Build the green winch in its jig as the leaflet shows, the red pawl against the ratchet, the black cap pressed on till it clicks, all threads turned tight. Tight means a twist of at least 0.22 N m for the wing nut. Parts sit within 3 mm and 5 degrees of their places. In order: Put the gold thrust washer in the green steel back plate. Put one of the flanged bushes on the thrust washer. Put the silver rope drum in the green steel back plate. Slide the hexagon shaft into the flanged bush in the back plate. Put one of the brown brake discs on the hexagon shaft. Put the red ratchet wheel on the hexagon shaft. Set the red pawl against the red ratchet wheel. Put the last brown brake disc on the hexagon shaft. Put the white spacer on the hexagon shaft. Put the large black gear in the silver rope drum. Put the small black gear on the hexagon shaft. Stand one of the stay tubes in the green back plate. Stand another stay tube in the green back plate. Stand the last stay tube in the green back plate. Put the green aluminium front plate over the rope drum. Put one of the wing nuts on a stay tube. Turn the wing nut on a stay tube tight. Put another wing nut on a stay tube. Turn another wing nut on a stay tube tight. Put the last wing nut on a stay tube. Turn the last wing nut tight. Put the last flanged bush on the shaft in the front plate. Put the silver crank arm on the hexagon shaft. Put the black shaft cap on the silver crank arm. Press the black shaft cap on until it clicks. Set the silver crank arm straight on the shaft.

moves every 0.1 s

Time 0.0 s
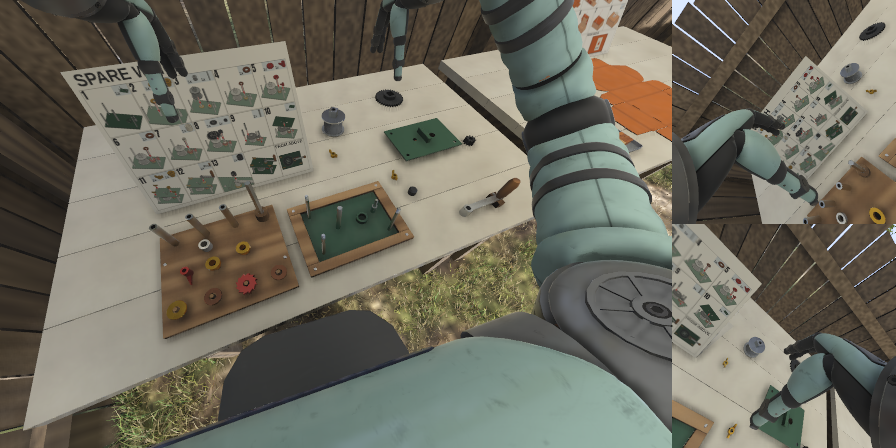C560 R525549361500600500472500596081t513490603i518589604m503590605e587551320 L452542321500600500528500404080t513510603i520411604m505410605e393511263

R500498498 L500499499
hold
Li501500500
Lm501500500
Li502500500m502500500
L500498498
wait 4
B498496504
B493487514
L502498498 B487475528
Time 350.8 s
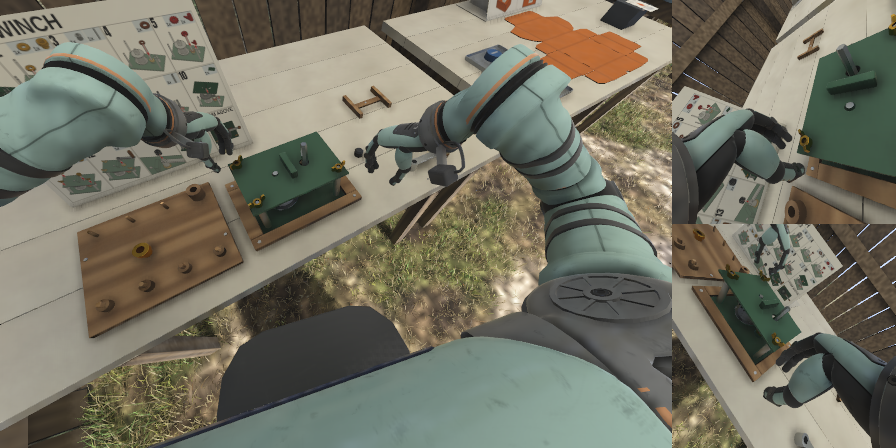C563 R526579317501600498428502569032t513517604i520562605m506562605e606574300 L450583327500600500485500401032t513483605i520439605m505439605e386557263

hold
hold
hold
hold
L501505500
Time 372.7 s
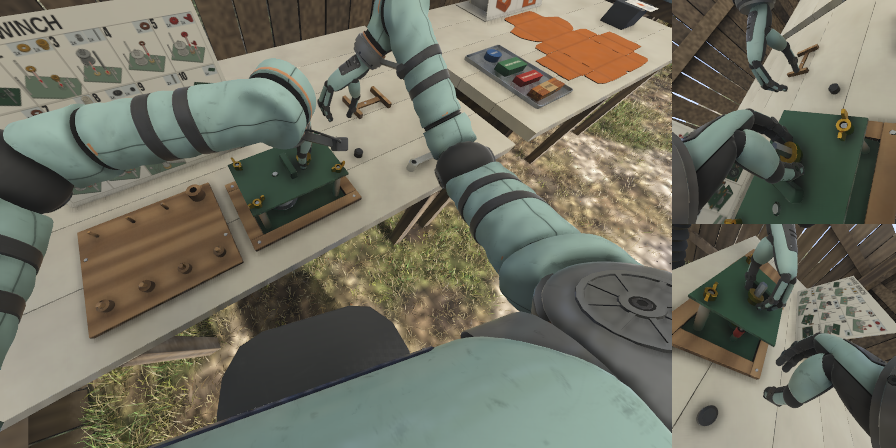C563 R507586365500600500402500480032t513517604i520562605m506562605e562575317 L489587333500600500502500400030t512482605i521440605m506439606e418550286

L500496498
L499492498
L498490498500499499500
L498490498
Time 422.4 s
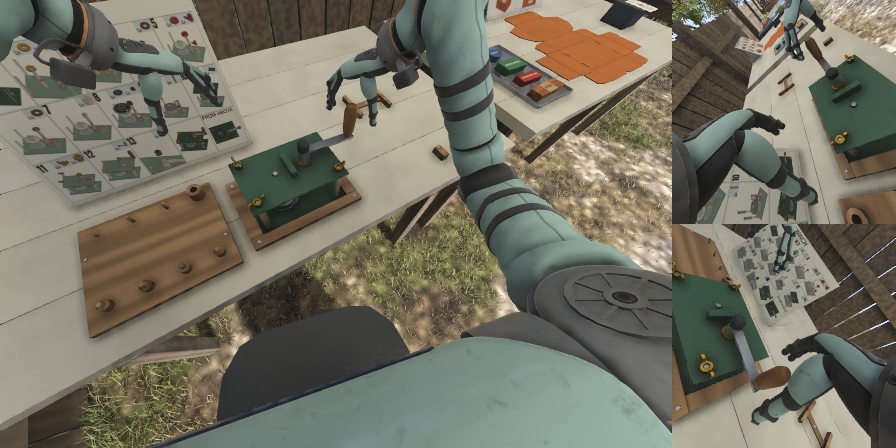C563 R512571347500600500414500552081t513492604i520586605m505586605e575581313 L443565334500600500438500421080t512510603i520411604m506410605e387552264

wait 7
R501498499
R501492499
R500483499
R500477498e499483509
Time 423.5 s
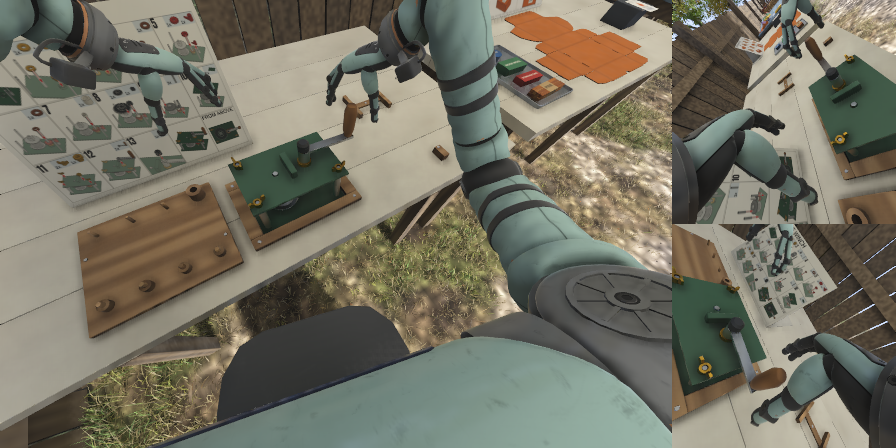C563 R512567347500600500414500552081t513492604i520586605m505586605e576577314 L443565334500600500438500421080t512510603i520411604m506410605e387552264

R501475498
R500476499
R500478499
R501483499
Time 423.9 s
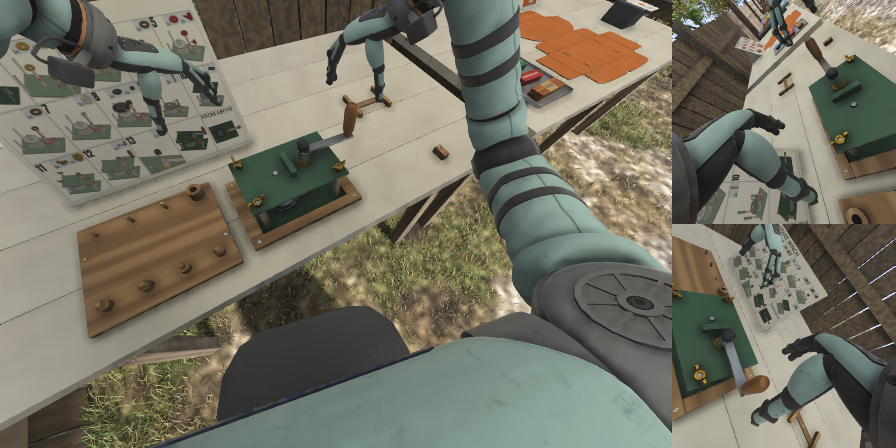C563 R512557347500600500415500552081t513492604i520586605m505586605e577568318 L443565334500600500438500421080t512510603i520411604m506410605e387551264

R501491499
hold
hold
hold
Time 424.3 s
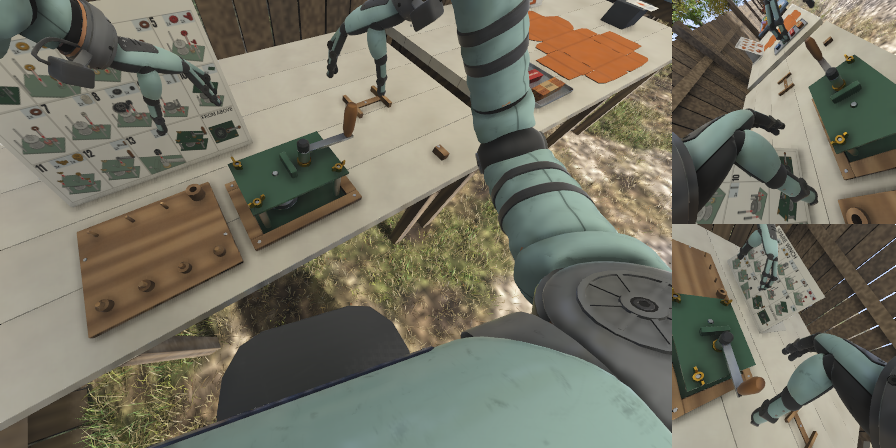C563 R512556347500600500414500552081t513492604i520586605m505586605e577566318 L443565334500600500438500421080t512510603i520411604m506410605e387551264

hold
hold
hold
hold
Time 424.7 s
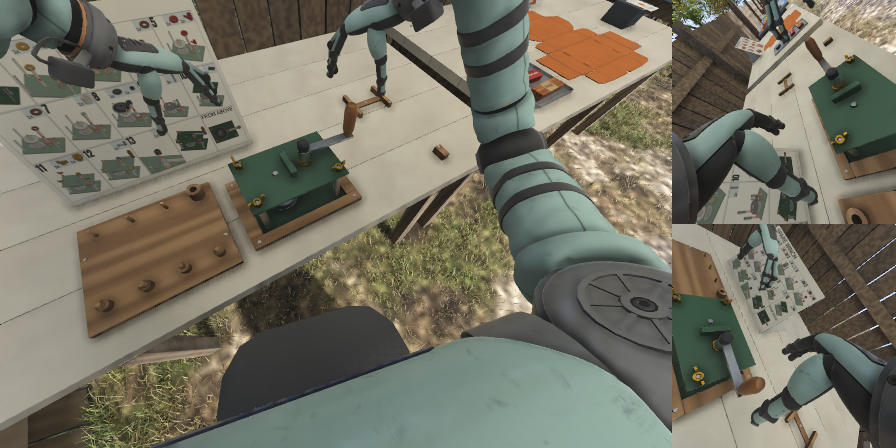C563 R512556347500600500414500552081t513492604i520586605m505586605e577566318 L443565334500600500438500421080t512510603i520411604m506410605e387551264

hold
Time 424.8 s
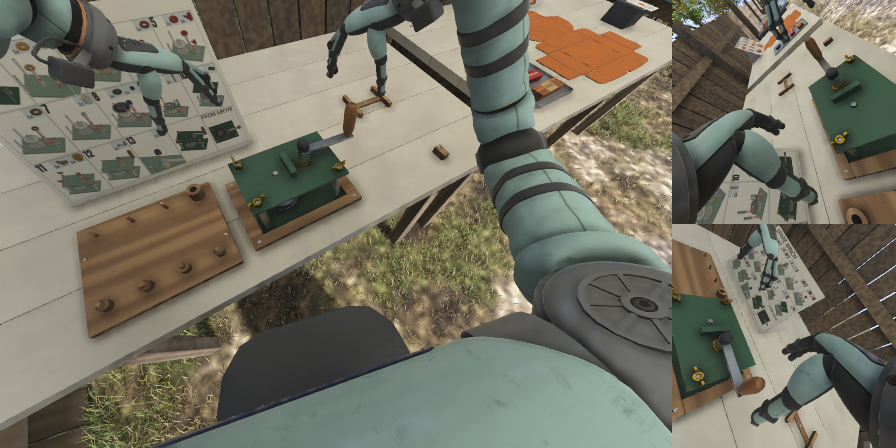C563 R512556347500600500414500552081t513492604i520586605m505586605e577566318 L443565334500600500438500421080t512510603i520411604m506410605e387551264

hold
hold
hold
hold
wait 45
done
